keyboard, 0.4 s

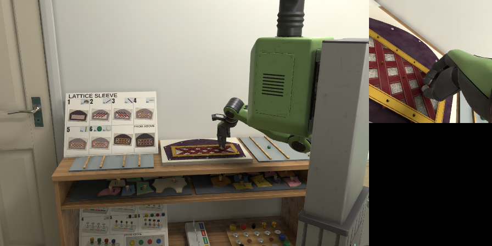R 172 493 1398, 0 100 4, -13 -4 99, 9, tips 15 35 125, 24 58 126, 6 59 126, -10 40 66. Base. Camera 548, 0 27 96, 100 0 0

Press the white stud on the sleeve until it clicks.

> x9 thumb 0 3 -1 index -1 -4 -1 middle 0 -3 -1
